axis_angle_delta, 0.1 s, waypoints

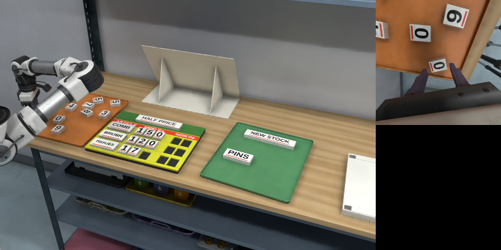R 459 350 934, 0 0 -100, -57 -82 0, 54. Base. Camera 103 -1171 1801, 51 67 -55, 79 -61 -1

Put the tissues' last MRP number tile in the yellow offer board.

position: 0.0 0.2 -0.1; rotation: 0.98 0.02 0.17 0.2
base: 0.0 0.0 0.0
